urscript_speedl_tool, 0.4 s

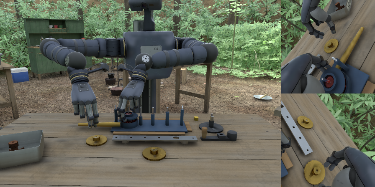R -176 290 679, 0 100 0, 43 0 -90, 39, tips 15 20 124, 23 74 125, 6 74 125, -10 40 66, -21 39 60. L -50 306 781, 1 100 -1, 49 0 87, 68, tips 15 -5 125, 24 -88 126, 6 -88 126, -10 -43 56, -22 -42 51. Base. Camera 360, 0 27 96, 100 1 0

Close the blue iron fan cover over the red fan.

speedl(in_tool([0.000, 0.000, 0.000, 0.00, 0.00, 0.00]), a=5) # right
rq_move(151) # right
set_thumb([0.000, 0.000, 0.000]) # right
set_index([0.000, 0.000, 0.000]) # right
set_middle([0.000, 0.000, 0.000]) # right
set_ring([0.000, 0.000, 0.000]) # right
set_little([0.000, 0.000, 0.000]) # right
speedl(in_tool([0.000, -0.001, 0.036, 0.00, 0.00, 0.00]), a=5) # left
rq_move(114) # left
set_thumb([-0.001, 0.012, 0.000]) # left
set_index([0.001, -0.007, 0.000]) # left
set_middle([-0.001, -0.004, 0.000]) # left
set_ring([0.000, 0.000, 0.000]) # left
set_little([0.000, 0.000, 0.000]) # left
set_base([0.000, 0.000, 0.000])
